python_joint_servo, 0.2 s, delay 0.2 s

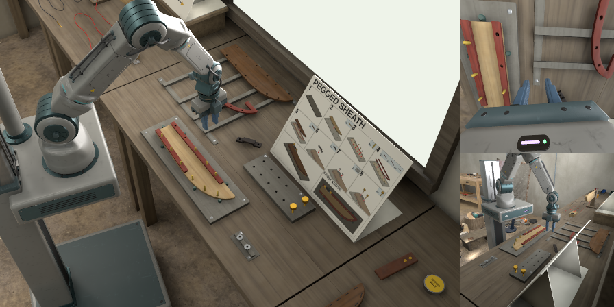R joints 13 39 25 115 -30 31 -78, 513 50 871, 0 0 -100, 94 35 0, 31. Torso joints 553. Base. Camera 128 -1191 2190, 23 62 -75, 94 -35 -1
arm.servo_j([0.234, 0.687, 0.428, 2.012, -0.530, 0.548, -1.357])
arm.gripper.move(0.031)
torso.move(0.553)
base.move(0.000, 0.000, 0.000)

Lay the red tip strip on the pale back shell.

arm.servo_j([0.124, 0.854, 0.485, 1.677, -0.535, 0.744, -1.449])
